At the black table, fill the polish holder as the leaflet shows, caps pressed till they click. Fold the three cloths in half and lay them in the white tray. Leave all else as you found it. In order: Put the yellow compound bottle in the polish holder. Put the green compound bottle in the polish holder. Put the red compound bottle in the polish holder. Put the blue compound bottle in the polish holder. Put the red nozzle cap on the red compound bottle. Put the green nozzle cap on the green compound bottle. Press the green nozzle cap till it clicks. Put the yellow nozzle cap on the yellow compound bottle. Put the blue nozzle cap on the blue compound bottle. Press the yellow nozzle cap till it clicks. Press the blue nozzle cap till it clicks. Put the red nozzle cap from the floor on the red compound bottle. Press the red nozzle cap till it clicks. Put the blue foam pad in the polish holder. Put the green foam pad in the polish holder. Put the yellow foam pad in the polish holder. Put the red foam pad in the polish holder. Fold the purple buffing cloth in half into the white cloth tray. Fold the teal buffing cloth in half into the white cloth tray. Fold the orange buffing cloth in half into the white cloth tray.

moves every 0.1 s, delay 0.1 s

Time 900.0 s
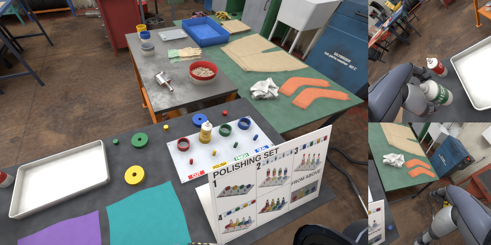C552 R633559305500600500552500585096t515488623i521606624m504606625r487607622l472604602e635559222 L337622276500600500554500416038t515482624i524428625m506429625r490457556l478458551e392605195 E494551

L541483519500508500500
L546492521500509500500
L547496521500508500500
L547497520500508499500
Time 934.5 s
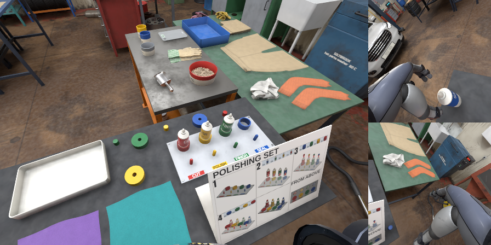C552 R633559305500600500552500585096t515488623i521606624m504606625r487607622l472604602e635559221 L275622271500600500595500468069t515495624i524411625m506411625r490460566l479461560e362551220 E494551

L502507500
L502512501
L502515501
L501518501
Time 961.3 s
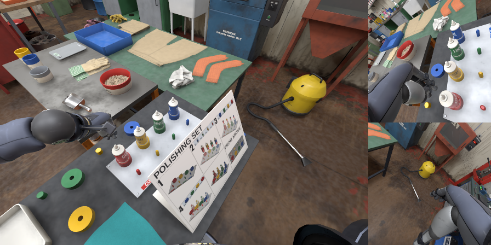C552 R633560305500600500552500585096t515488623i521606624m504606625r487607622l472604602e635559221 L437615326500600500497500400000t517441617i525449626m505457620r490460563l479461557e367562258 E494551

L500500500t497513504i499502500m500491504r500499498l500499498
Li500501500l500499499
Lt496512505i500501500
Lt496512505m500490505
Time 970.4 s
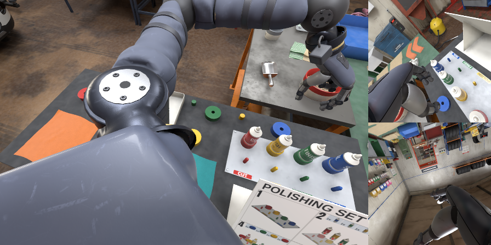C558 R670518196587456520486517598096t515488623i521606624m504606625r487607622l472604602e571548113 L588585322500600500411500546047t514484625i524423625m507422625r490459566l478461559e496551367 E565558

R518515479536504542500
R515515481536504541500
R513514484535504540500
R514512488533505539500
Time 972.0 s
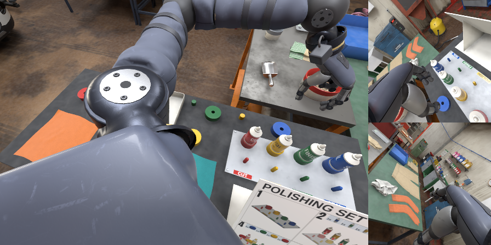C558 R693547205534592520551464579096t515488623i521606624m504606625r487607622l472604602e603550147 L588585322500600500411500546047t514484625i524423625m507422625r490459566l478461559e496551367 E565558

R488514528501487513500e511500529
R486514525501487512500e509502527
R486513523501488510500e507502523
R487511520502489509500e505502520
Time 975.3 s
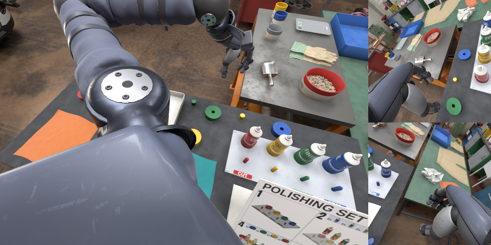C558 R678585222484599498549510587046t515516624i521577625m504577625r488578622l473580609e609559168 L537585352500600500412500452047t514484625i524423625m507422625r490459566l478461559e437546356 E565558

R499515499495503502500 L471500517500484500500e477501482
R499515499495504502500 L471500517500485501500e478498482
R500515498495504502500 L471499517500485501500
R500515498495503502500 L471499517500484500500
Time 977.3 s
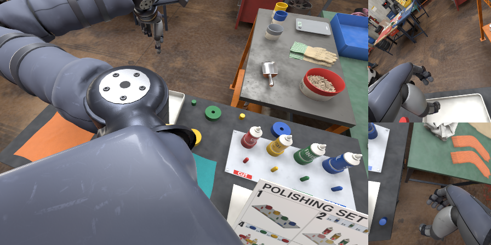C558 R677616217464587467563549560046t515516624i521577625m504577625r488578622l473580609e610565182 L476585388500600500509500400047t514484625i524423625m507422625r490459566l478461559e407543323 E565558

R500504499 L493500503
R500501500499500500500 L498500501500499500500
R500500500
hold
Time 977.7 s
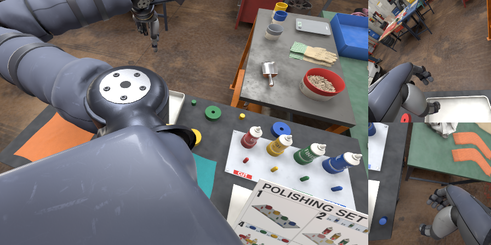C558 R677618217463586465563550559046t515516624i521577625m504577625r488578622l473580609e610565183 L473585389500600500514500401047t514484625i524423625m507422625r490459566l478461559e407543323 E565558

R500500498
R499502492502502500500 L503503499500501500500
R498504484504504501500 L506507498500502500500
R496506475505506501500e496507469 L510511496500503500500
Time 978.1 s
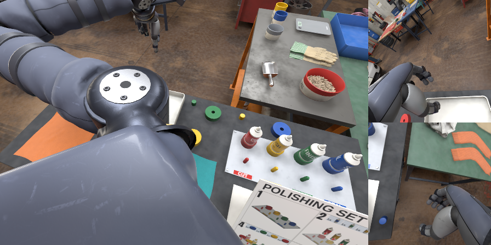C558 R676618214463587468565549558046t515516624i521577625m504577625r488578622l473580609e610566181 L474586389500600500513500401047t514484625i524423625m507422625r490459566l478461559e407543322 E565558

R495508467507507501500e494508461 L514514495500504500500
R494510460508508502500 L516517495500506500500
R493511457509509502500 L517519495500506500500
R493511456510509502500 L518520495500506500500
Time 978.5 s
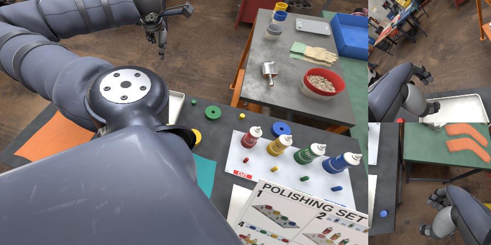C558 R674622200458589481570545556046t515516624i521577625m504577625r488578622l473580609e607569166 L480592387499600500506500400047t514484625i524423625m507422625r490459566l478461559e408543325 E565558

R493511456510509502500 L518520495500506499500
R493511456509510502500 L518520495500506499500
R492511456509510502500 L518520495500506500500
R490513457510509502500 L518520495500506500500
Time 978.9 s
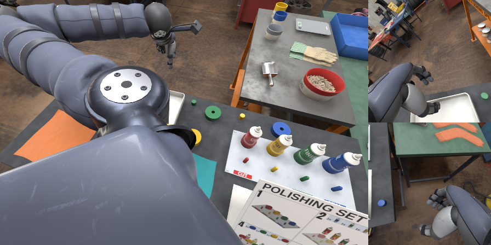C558 R671627182454589500576539551046t515516624i521577625m504577625r488578622l473580609e600573150 L488601385500600500497500400047t514484625i524423625m507422625r490459566l478461559e411543330 E565558

R488516458510509502500 L517520495500505500500e508504513
R485519462510510502500 L517520495500505500500e510505514
R481522466511510502500 L518519495500506500500e510504514
R477526472511509501500 L518520495500506500500
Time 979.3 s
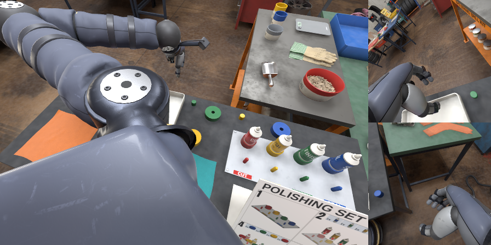C558 R665634165453586520582534546046t515516624i521577625m504577625r488578622l473580609e592576139 L496610383500600500489500401047t514484625i524423625m507422625r490459566l478461559e415545336 E565558

R474529477511508501500 L517520495500506500500
R471531484511507501500 L517520495500506500500
R470531489510506501500 L516521496500505500500
R469532492510506501500e475508484 L516522496500505499500
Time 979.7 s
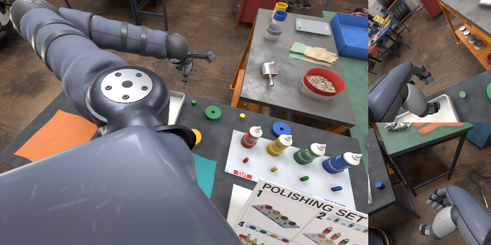C558 R654647157456580539587528541046t515516624i521577625m504577625r488578622l473580609e580581128 L503619381499600500480500402047t514484625i524423625m507422625r490459566l478461559e421546343 E565558

R469532493510506501500 L515522496500505499500
R469532493510506500500 L513523496500505500500
R468533494510506500500 L511524496500504500500
R468533494509506501500 L508525498500502500500
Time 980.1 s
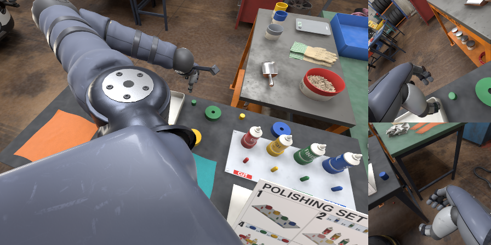C558 R641660155459573555590522537046t515516624i521577625m504577625r488578622l473580609e569585123 L509629379500600500472500404047t514484625i524423625m507422625r490459566l478461559e428547349 E565558

R469532494509506501500 L506525499500501500500
R472530495509505500500 L503524499500501500500
R474527495508504500500 L501522499
R480521496506504500500 L499517500
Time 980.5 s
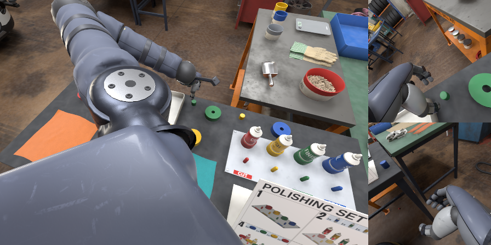C558 R628673153464565567593518532046t515516624i521577625m504577625r488578622l473580609e560594123 L511640378500600500471500404047t514484625i524423625m507422625r490459566l478461559e435548354 E565558

R486515497504503501500 L500512500
R492507499 L500506501
R497502500501500500500 L500502500
hold
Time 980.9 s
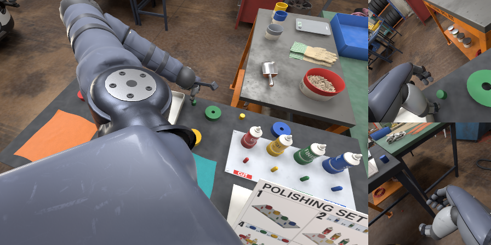C558 R623678152466561572594517530046t515516624i521577625m504577625r488578622l473580609e557599125 L512644378500600500471500404047t514484625i524423625m507422625r490459566l478461559e438549357 E565558

hold
L500502500t501495500i500504500m500504500
L500505500t501494499i500502500m500503499
L500509500t502481496i499509499m499509498r500500498l501499498
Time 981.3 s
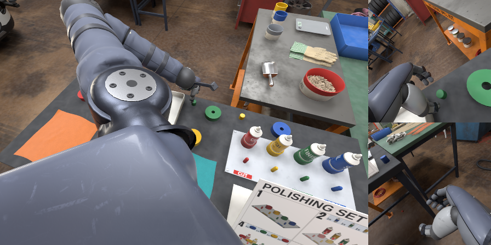C558 R623678152466561572594517530046t515516624i521577625m504577625r488578622l473580609e557599126 L511645378500600500471500404042t515482625i524425625m507424625r490459566l478461559e438549357 E565558

L500512500t500495499i500502500m500502500r500501500l501500500
L501515500t501487497i499508499m500507499r500500498l500500499
L501515500t499508502i501498501m500498501r500500501l500500501
L500515500r500500501
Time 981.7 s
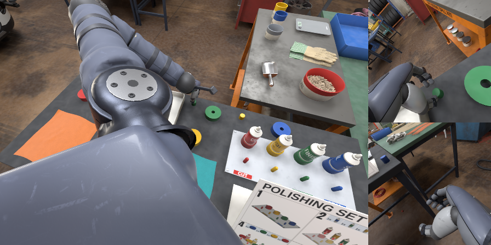C558 R623678152466561572594517530046t515516624i521577625m504577625r488578622l473580609e557599125 L512650378500600500471500404023t516469622i523431625m506431624r490460564l479461558e442550359 E565558

L500513500t499510502m500496501
R500500500 L500510500
L500507500
hold
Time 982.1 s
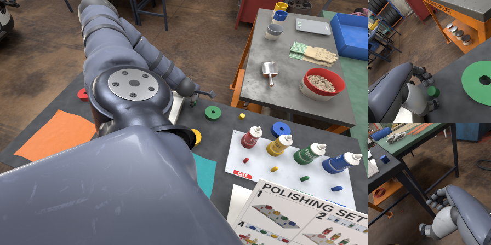C558 R623678152466561572594517530046t515516624i521577625m504577625r488578622l473580609e557599125 L512655378500600500471500404036t515479624i524428626m506427625r490460566l479461559e446551361 E565558

L500501500
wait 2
Lt500494500i500507500m500508500
Lm500511500
Lt500494500i500507500m500505500
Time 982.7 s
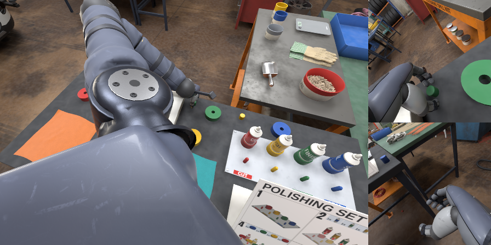C558 R623678152466561572594517530046t515516624i521577625m504577625r488578622l473580609e557599125 L512656378500600500471500404034t515478624i524429626m506429625r490460566l479461559e447552361 E565558

Lt500495500i500505500m500504500
Lt500496500
Lt500499500i499503500m500501500
Lt500495499i499504499m500503499r500500499l500500499
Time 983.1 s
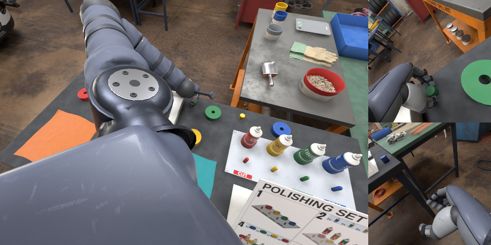C558 R623678152466561572594517530046t515516624i521577625m504577625r488578622l473580609e557599125 L512656378500600500471500404019t515471625i524437626m506437626r490460566l479461559e447552361 E565558

Lt501490497i499506498m500505498r500500497l501500497
Lt501492498i500504499m500504499
Lt501492498i500505499m500504499r500500497l501499497
Li499505499r500500497
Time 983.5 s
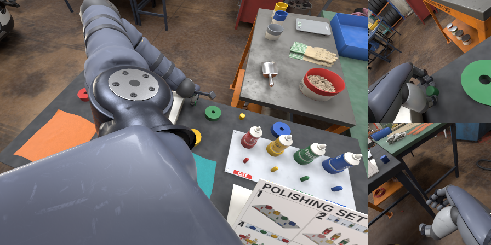C558 R623678152466561572594517530046t515516624i521577625m504577625r488578622l473580609e557599125 L512656378500600500471500404017t515470624i524438626m507437625r490460563l479461557e447552361 E565558

Ll500500498
Lt501494499i499503499r500500497l500500498
Lt500495499m500503499r500499498
Lt500496499i500502499l500499499
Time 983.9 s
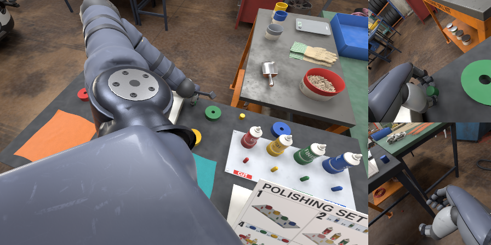C558 R623678152466561572594517530046t515516624i521577625m504577625r488578622l473580609e557599125 L512656378500600500471500404017t515471624i524439626m507438625r490460560l479460554e447552361 E565558

Lt500497499m500502499r500499500l500500501
Lm499501499r500499502
Li500501500r500500502l501501502
Lt501493498i499502499m500502499
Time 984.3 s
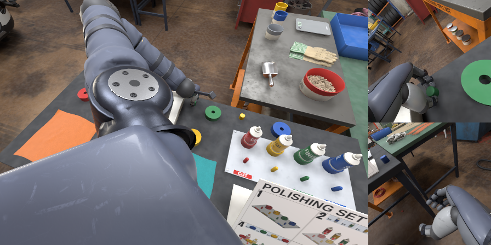C558 R623678152466561572594517530046t515516624i521577625m504577625r488578622l473580609e557599125 L512656378500600500471500404018t515471624i524439625m506438625r490459560l478460555e447552361 E565558

Lt501490498i499504499m500504499r500500499l500499499
Lt501490498i499505499m500505499r500499497l500499498
hold
Lm500505498r500499497l500499498
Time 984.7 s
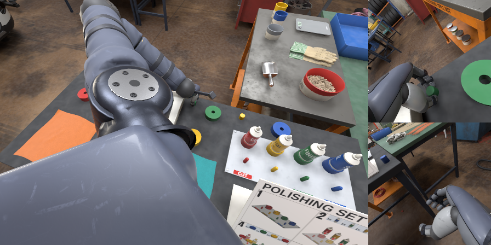C558 R623678152466561572594517530046t515516624i521577625m504577625r488578622l473580609e557599125 L512656378500600500471500404016t515470624i524439626m506438625r490459559l478459554e447552361 E565558

Lt501493498i499504498m500504498l500499498
Lt501495499i499503499m500503499
Lt500496499i500502499m500502499r499500501l501500501
Lt500496499r500500502l501501502
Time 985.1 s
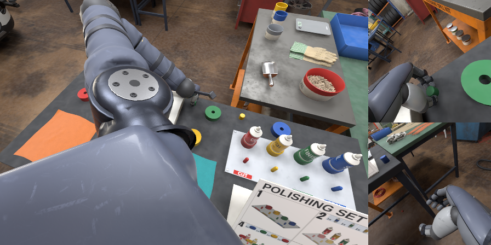C558 R623678152466561572594517530046t515516624i521577625m504577625r488578622l473580609e557599125 L512656378500600500471500404017t515470624i524439626m506438625r490458557l478459552e447552361 E565558

Lr500501503l501501503
Ll500501502
Lt501494499m500503499
Lt501493498i499503499r500500499l500500499
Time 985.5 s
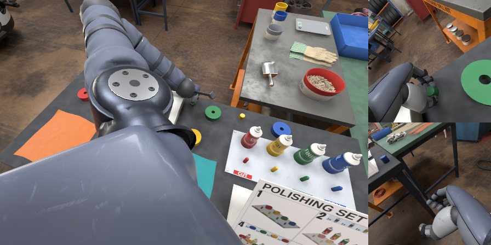C558 R623678152466561572594517530046t515516624i521577625m504577625r488578622l473580609e557599125 L512656378500600500471500404017t515471624i524439625m506438625r490459560l479460555e447552361 E565558

Lt501492498m500504499r500499498
hold
Li499504499l500499499
L500497500r499499499l500499499
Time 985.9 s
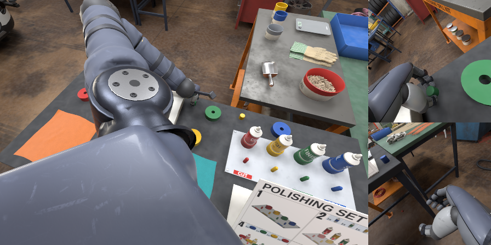C558 R623678152466561572594517530046t515516624i521577625m504577625r488578622l473580609e557599125 L512656378500600500471500404017t515470624i524439625m507438625r490458559l478460554e447552361 E565558

L500493500
L500488500
L500484499t500494498i500503499
L501481496500501500500
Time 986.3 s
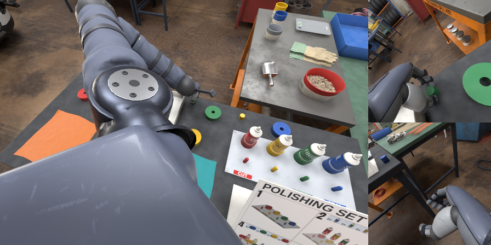C558 R623678152466561572594517530046t515516624i521577625m504577625r488578622l473580609e557599125 L512652378500600500471500404017t515470624i524439625m507438625r489457558l478459553e444551360 E565558

L502480490500504500500t500494499
L503482485501506500500t501492498
L505486481500507500500t501490498i499504499m499505498r500500499
L506490479500507500500t501494499i499502500m499503499
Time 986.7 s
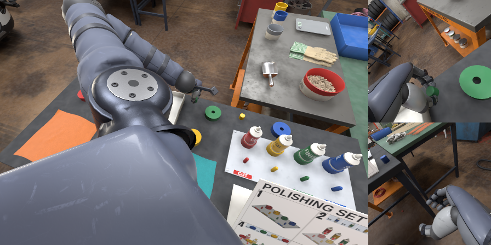C558 R623678152466561572594517530046t515516624i521577625m504577625r488578622l473580609e557599126 L513644373500600500465500406017t515470624i524439625m507438625r489457558l478459553e439549357 E565558

L505492481500507500500r500501500
L504493484500506500500t500495499r500501501
L503494488500505500500t500496499r500501502l501501501
L502497492
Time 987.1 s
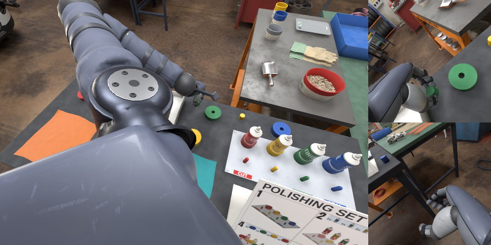C558 R623678152466561572594517530046t515516624i521577625m504577625r488578622l473580609e557599125 L515641366500600501456500410017t515470624i524439626m506438626r490458558l478459553e437548356 E565558

Lt500497499i500502499m500502499r500500502l501501502
Lr500500502
L500500500t500497499r500500502l500500502
Lt500494499
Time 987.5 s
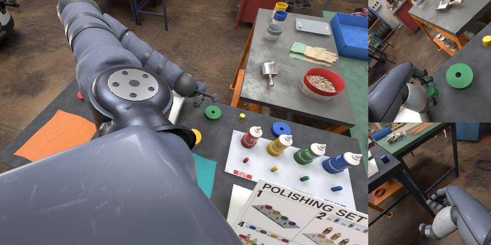C558 R623678152466561572594517530046t515516624i521577625m504577625r488578622l473580609e557599125 L515640364500600501455500411017t515471624i524439625m506438625r490459561l479460555e437548356 E565558

R501498500 L502497499500501500500t500493499m500503499
R502495501498499499500 L507494497500503500500t500492499i499503500r500500498l501500499
R504491502497498498500 L513490494500505500500t500493498l501500498
R506487502496498498500 L519486492500507500500t500495498i499503499
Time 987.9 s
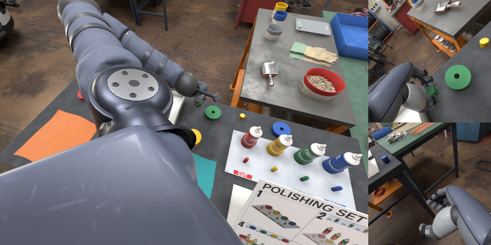C558 R623677152466562570594517531046t515516624i521577625m504577625r488578622l473580609e556599125 L517639363500600501452500412017t515470625i524439626m506438625r490459560l479460555e438548356 E565558

R508484502495497497500e500483488 L524483490500508500500t500496499i500502499
R509482503494497496500e501481487 L527480488499509500500
R509481503494497496500e501481487 L528479488499510500500r500500501l500500501
R508481504495496496500 L528478488500511499500
